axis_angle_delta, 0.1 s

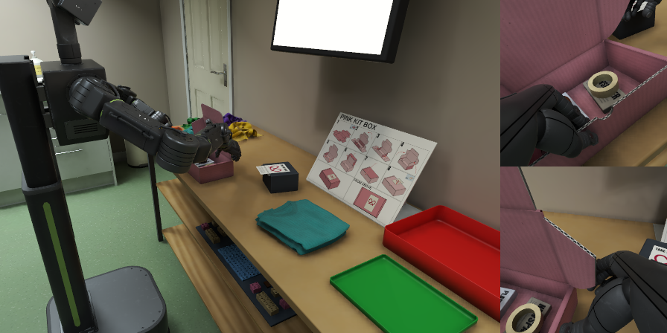R 517 -135 877, -7 64 -76, 99 -1 -10, 53, tips 13 7 104, 18 74 105, 3 72 105, -10 71 102, -23 73 91. L 418 39 811, -8 -34 -94, -99 15 3, 0, tips 15 -34 104, 18 -43 106, 5 -42 104, -10 -40 102, -23 -39 92. Base. Camera -45 -1290 1379, 46 79 -40, 86 -51 0

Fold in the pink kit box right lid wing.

right position: -2.4 2.6 -0.5; rotation: 0.22 0.73 0.65 0.4; gripper: 5.1; thumb: 0.0 0.0 0.0; index: 0.0 -0.4 0.0; middle: 0.0 -0.1 0.0; ring: 0.0 0.0 0.0; little: 0.0 0.0 0.0
left position: -0.1 0.0 -0.9; rotation: 0.40 0.85 0.34 0.6; thumb: 0.6 -4.2 -3.2; index: -0.3 2.7 -1.6; middle: -0.1 1.0 -0.6; ring: 0.1 0.6 -0.3; little: 0.0 0.0 0.0
base: 0.0 0.0 0.0
